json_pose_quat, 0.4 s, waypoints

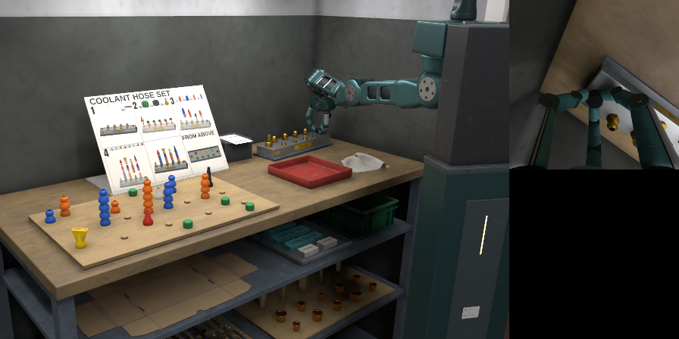R 765 97 62, 28 -1 -96, -57 81 -17, 22, tips 0 -19 152, 17 10 152, -16 10 152. Base. Camera -1182 781 548, 93 -20 -31, -21 -98 2
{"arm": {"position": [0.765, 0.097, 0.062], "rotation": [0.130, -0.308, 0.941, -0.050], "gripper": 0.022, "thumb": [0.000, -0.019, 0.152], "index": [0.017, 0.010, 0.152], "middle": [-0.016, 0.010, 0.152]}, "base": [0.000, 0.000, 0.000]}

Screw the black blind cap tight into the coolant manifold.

{"arm": {"position": [0.765, 0.097, 0.063], "rotation": [0.132, -0.352, 0.926, -0.044], "gripper": 0.027, "thumb": [0.000, -0.022, 0.152], "index": [0.020, 0.012, 0.152], "middle": [-0.019, 0.011, 0.152]}}
